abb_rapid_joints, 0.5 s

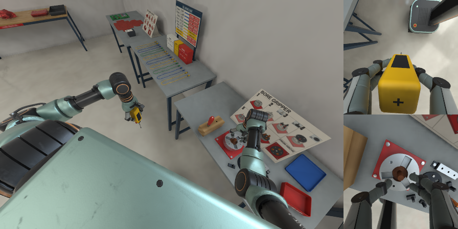R joints 28 -3 67 -7 -95 97, 565 -231 125, -1 -8 -100, -10 -99 8, 36, tips 0 -27 146, 12 26 147, -12 26 146. L joints -11 66 128 64 -96 34, 353 373 280, 0 0 -100, -100 0 0, 36, tips 0 26 145, 12 -27 147, -12 -27 146. Torso joints 930. Base. Camera 118 32 830, 50 24 -83, 43 -90 0
T_ROB_R: MoveAbsJ [28.0,-2.9,67.2,-7.1,-95.4,96.7], vmax, fine, tool0;
T_ROB_R: g_MoveTo 36.0;
T_ROB_R: Set_thumb [0.0,-27.1,145.7];
T_ROB_R: Set_index [11.5,26.1,146.8];
T_ROB_R: Set_middle [-11.5,25.8,146.4];
T_ROB_L: MoveAbsJ [-10.6,65.6,128.3,64.4,-96.0,34.3], vmax, fine, tool0;
T_ROB_L: g_MoveTo 35.8;
T_ROB_L: Set_thumb [0.0,26.0,144.9];
T_ROB_L: Set_index [11.5,-26.9,146.7];
T_ROB_L: Set_middle [-11.5,-27.0,146.3];
Set_torso [930.4];
Set_base [0.0,0.0,0.0];

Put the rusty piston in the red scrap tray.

T_ROB_R: MoveAbsJ [28.4,-2.7,60.3,-6.8,-89.0,97.4], vmax, fine, tool0;
T_ROB_R: g_MoveTo 19.8;
T_ROB_R: Set_thumb [0.0,-16.5,143.6];
T_ROB_R: Set_index [11.5,16.6,144.9];
T_ROB_R: Set_middle [-11.5,17.8,145.4];
T_ROB_L: MoveAbsJ [-10.6,65.9,128.4,64.6,-95.8,34.5], vmax, fine, tool0;
T_ROB_L: g_MoveTo 20.6;
T_ROB_L: Set_thumb [0.0,1.2,135.6];
T_ROB_L: Set_index [11.5,-5.8,140.4];
T_ROB_L: Set_middle [-11.5,-6.0,139.3];
